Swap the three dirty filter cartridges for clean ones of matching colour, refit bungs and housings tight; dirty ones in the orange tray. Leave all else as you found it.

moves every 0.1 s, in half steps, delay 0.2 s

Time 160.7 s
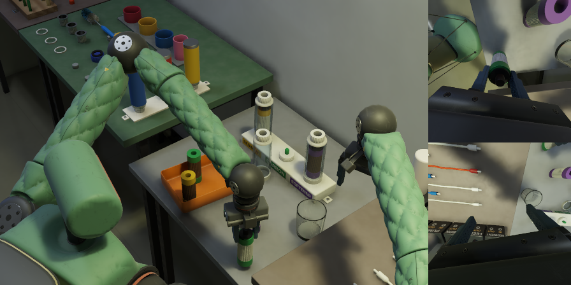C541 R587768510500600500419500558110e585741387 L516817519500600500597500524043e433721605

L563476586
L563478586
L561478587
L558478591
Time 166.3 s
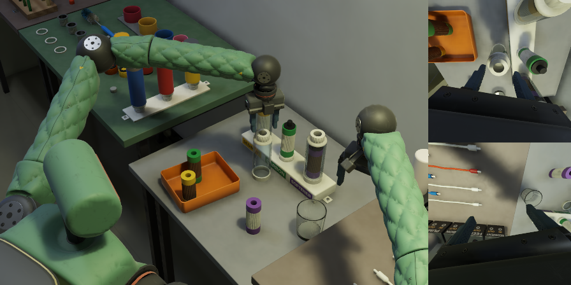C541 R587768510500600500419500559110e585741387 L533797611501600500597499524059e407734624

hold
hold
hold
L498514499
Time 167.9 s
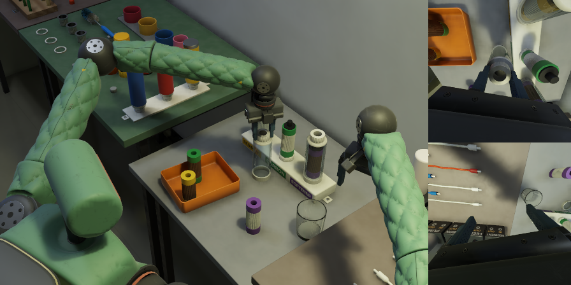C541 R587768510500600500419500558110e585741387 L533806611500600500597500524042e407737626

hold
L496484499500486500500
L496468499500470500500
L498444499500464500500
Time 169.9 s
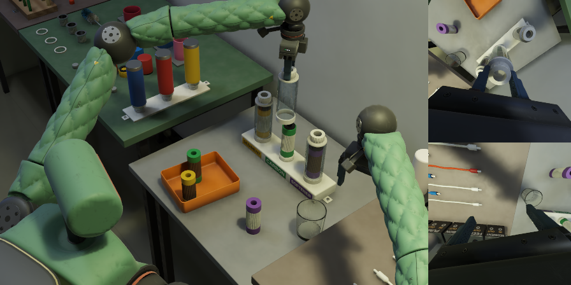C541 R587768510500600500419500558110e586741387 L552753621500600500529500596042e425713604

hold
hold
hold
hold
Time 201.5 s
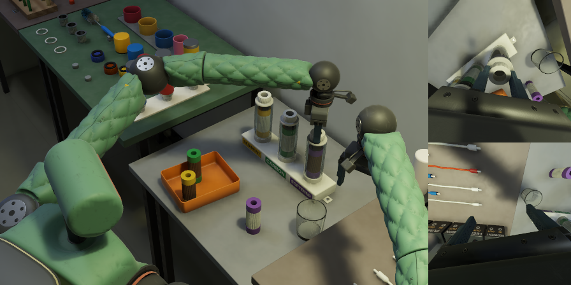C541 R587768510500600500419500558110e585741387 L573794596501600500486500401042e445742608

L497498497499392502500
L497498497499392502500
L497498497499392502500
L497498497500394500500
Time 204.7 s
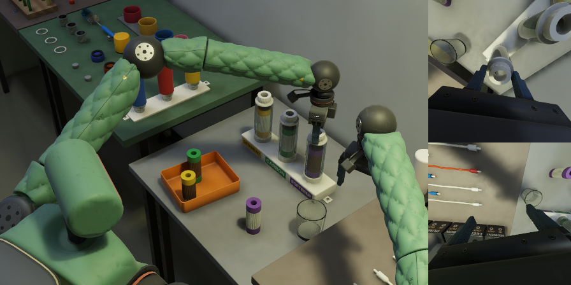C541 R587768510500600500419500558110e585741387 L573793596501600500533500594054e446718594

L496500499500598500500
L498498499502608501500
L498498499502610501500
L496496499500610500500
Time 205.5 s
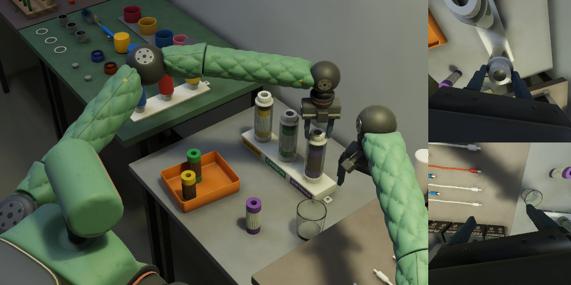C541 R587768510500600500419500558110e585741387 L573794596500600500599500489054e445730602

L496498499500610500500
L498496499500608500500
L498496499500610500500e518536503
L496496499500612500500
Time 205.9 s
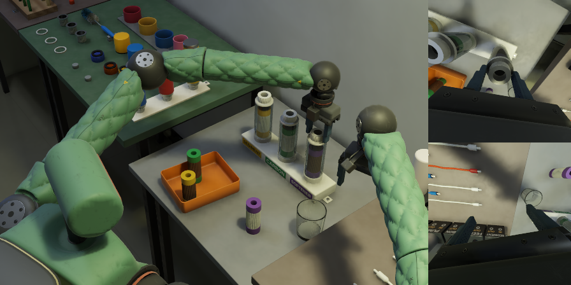C541 R587768510500600500419500558110e585741387 L573794596500600500561500420054e445736605

L496498499498590499500
L496498499500550500500
L496496499500520500476
L496496499500506500500
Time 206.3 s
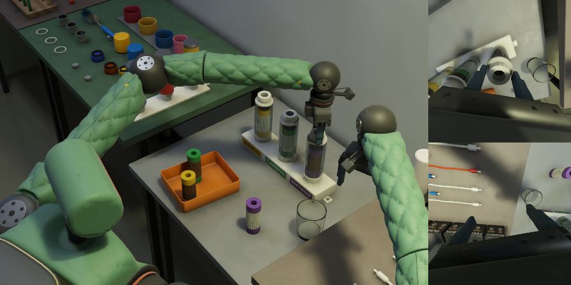C541 R587768510500600500419500558110e585741387 L573794596500600500495500400054e446741608

L498496499500504500500
hold
hold
hold
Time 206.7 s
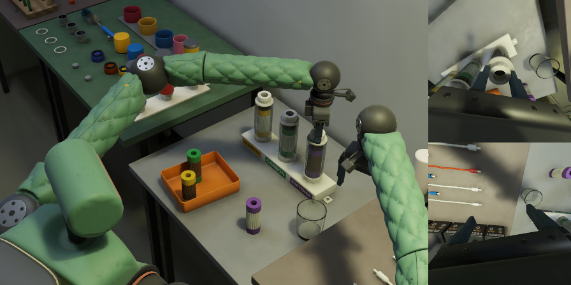C541 R587768510500600500419500558110e585741387 L573794596500600500489500401042e446742608

hold
hold
L497496497501454498500
L497496497501406498500e513488485
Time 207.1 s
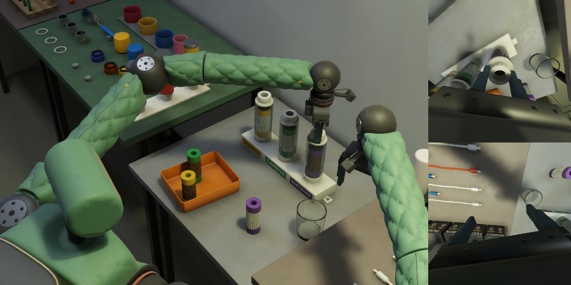C541 R587768510500600500419500558110e585741387 L573794596500600500489500401042e446742608

L499494498501386498500
L499494498501386498500
L499494498501388498500
L496492499501386498500e516480480
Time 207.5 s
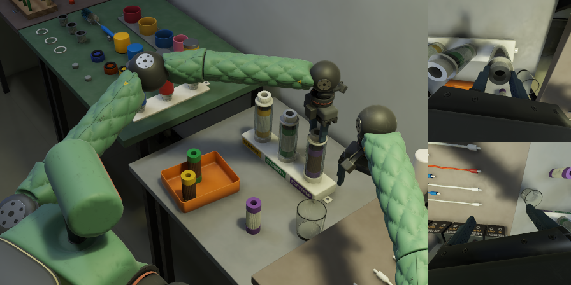C541 R587768510500600500419500558110e585741387 L573794596500600500550500413042e445738606

L496492499501384498500e515476477
L496492499500386500500e518478474
L496492499500386500500
L496490499502390501500
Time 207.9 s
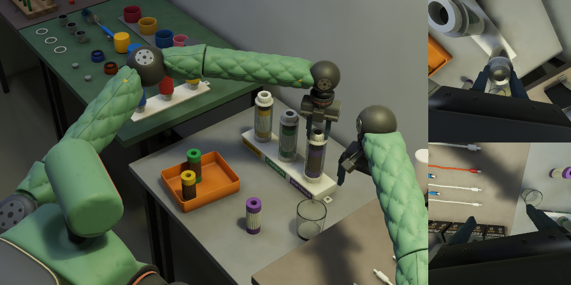C541 R587768510500600500419500558110e585741387 L573794596500600499598500479042e445732603

L496490499502386501500
L496490499502386501500
L496488499502386501500
L496490499500394500500
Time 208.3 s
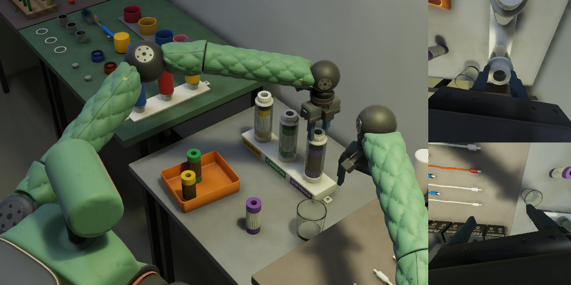C541 R587768510500600500419500558110e585741387 L573793596500600499588500548042e445725599

L496496499500434500500
L496498501500474500500
hold
hold
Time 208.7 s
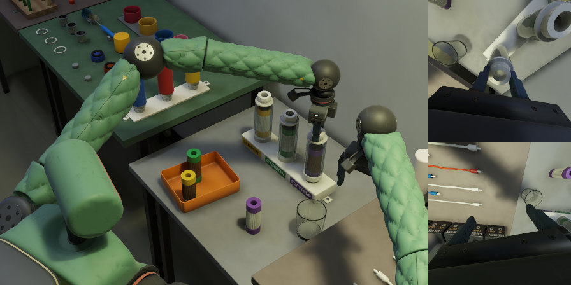C541 R587768510500600500419500558110e585741387 L573792596500600500535499594042e446719594

L496476499500504500500
L496454499
L496424499500504500500
L498404499500506500500
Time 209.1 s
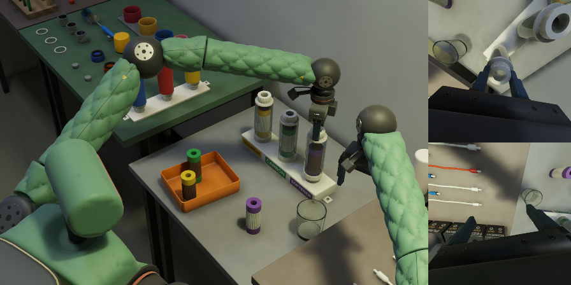C541 R587768510500600500419500558110e585741387 L573790596500600500535500594042e445719594

L496390499500506500500
L496388499500506500500e522484467
L496390499500506500500e525486463
L495396495e526488466
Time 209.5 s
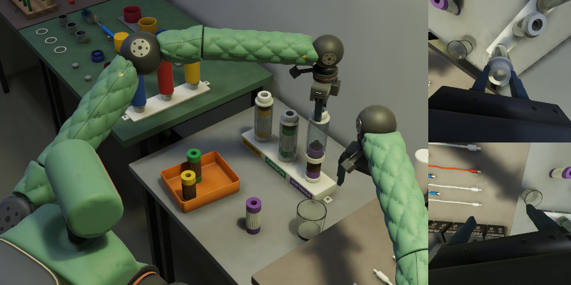C541 R587768510500600500419500558110e585741387 L573770596500600500539500592042e444713590

L487424480500504500500
L477458463500506500500
L465502440500506500500
L458534426500504500500
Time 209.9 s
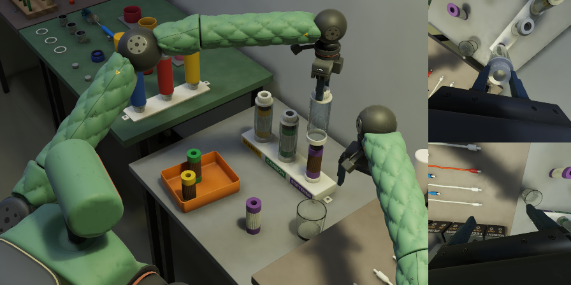C541 R587768510500600500419500558110e585740387 L571752593500600500542500591042e444707585

L462564429500504500500
L468584441498506499500
L478596459498506499500
L483602472500506500500
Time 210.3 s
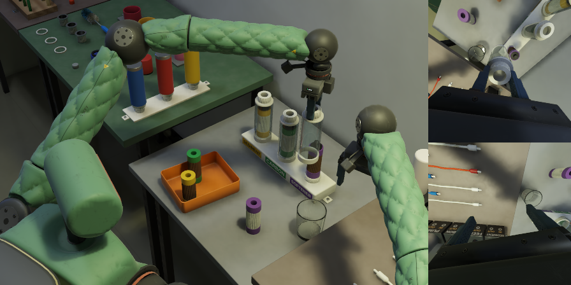C541 R587768510500600500419500558110e585740387 L564761579500600501546499589042e437702586

L487606480500504500500
L489604487500504500500
L492602492500506500500
L493598494500506500500
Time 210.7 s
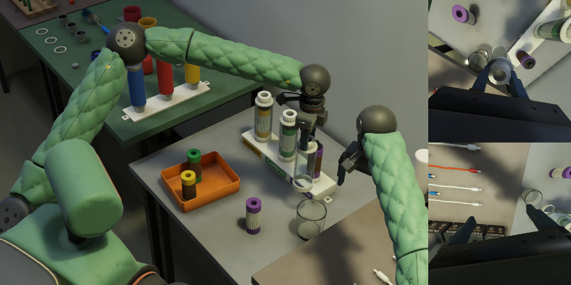C541 R587768510500600500419500558110e586740387 L561784573500600500549500587042e436706591

L497576497500504500500
L498550499500504500500
L496524499
L494514498
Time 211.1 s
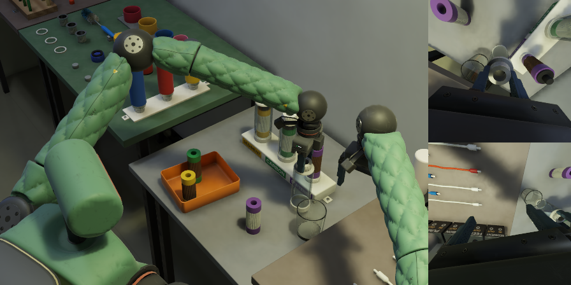C541 R587768510500600500419500558110e586741387 L561803573500600500552500585042e439713595

hold
hold
hold
L498498499500500500500
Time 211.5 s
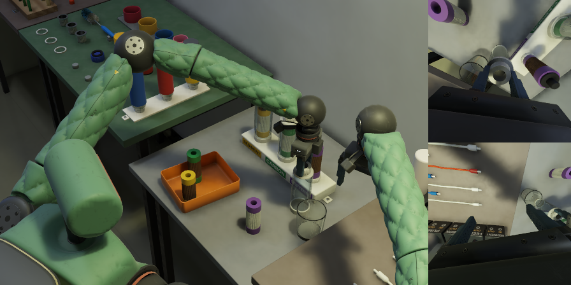C541 R587768510500600500419500558110e585740387 L560806572500600500553500585042e440715596

hold
hold
hold
L496498499500500500516
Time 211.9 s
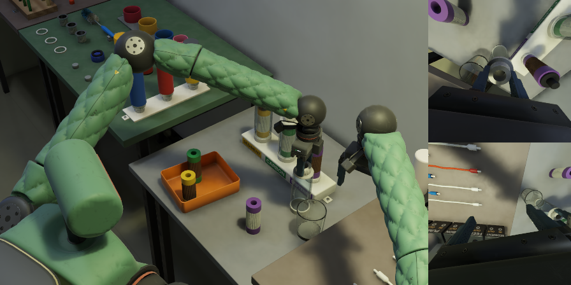C541 R587768510500600500419500558110e586741387 L561806572500600500553500585042e440715596

hold
hold
hold
L498494501
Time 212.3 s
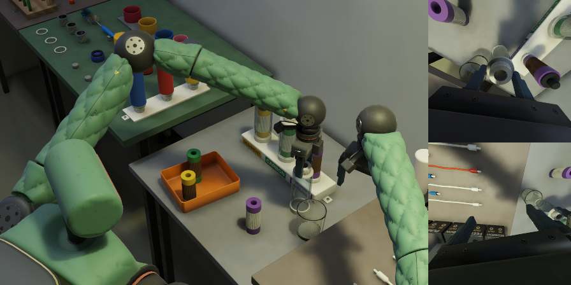C541 R587768510500600500419500558110e585741387 L561806572500600500553500585058e440715596

L498484499
L498470499
L503456511
L510446525500500500474
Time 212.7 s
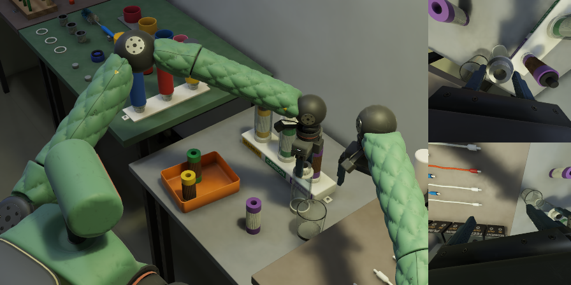C541 R587768510500600500419500558110e585740387 L561804572500600500553500585058e440715595

L522450550
L532464571
L538484581
L540498582
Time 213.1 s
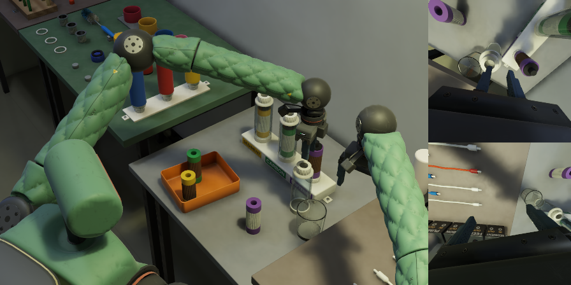C541 R587768510500600500419500558110e586740387 L564795580500600500553500585032e440714595

L529516562
L515534535
L503536513
L497528503
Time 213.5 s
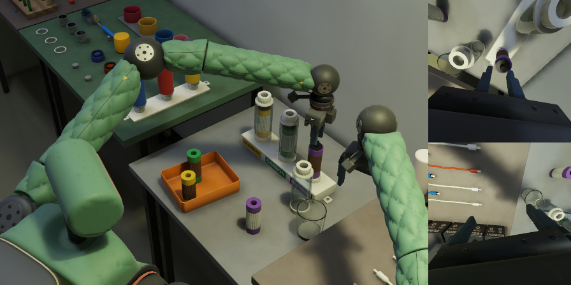C541 R587768510500600500419500558110e586741387 L572796595499600500553500585032e445721596

L496514501
hold
hold
L498496499500500500475
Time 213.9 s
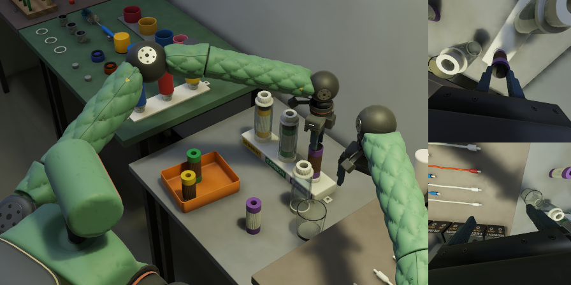C541 R587768510500600500419500558110e585741387 L573802596500600500553500585032e446724597

hold
hold
hold
hold
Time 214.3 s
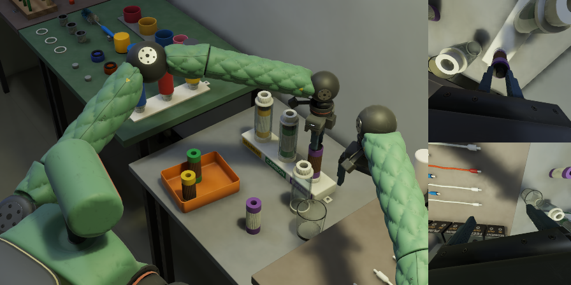C541 R587768510500600500419500558110e585741387 L573802596500600500553500585018e447725597

hold
hold
hold
L496496499511500491500
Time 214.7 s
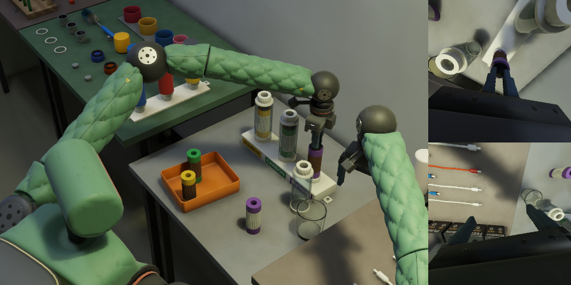C541 R587768510500600500419500558110e585741387 L573802596500600500553500585015e447725597

L495496496523500484500
L495494496530500481500
L495494496530500481500
L497496497527500485500
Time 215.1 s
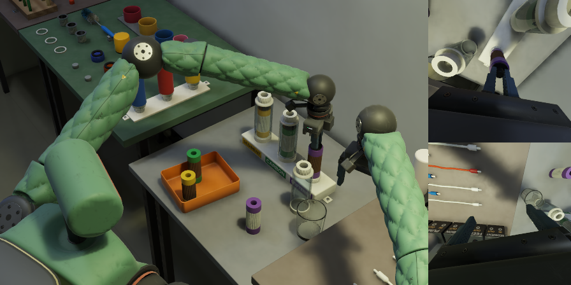C541 R587768510500600500419500558110e585741387 L573802596506600508552490585015e444720596

L497496497522500487500
L496494499
L496490499
L498484501495500503500
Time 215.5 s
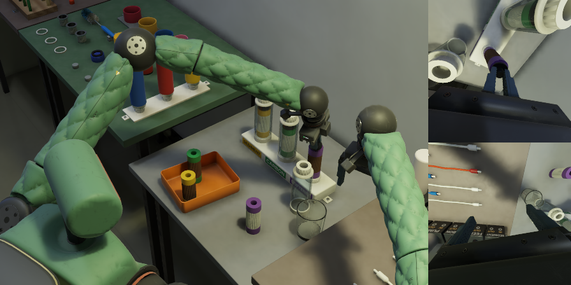C541 R587768510500600500419500558110e586740387 L572801595518594529550466580015e441710591

L496480501491500504500
L496484499
L497492497498502501500
hold
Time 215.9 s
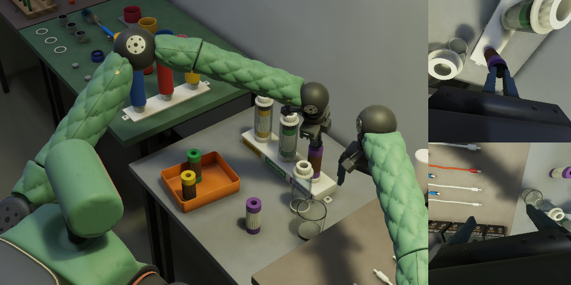C541 R587768510500600500419500558110e586740387 L572798596516596525550471581015e441710591

L498498499500500500500
L496496501498500501500
L488486497490504507500
L477478492482508514500
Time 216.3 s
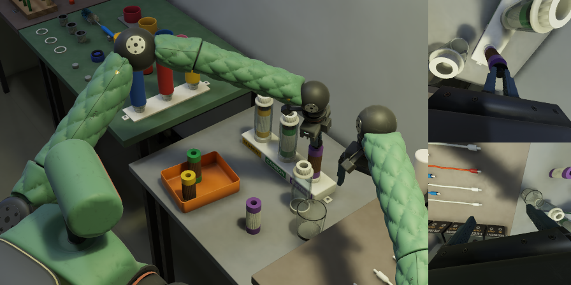C541 R587768510500600500419500558110e585741387 L572798595515596524551471581015e441711592

L454484479477510516500
L431494466477512514500
L412502457482514514500
L406506451484516512500
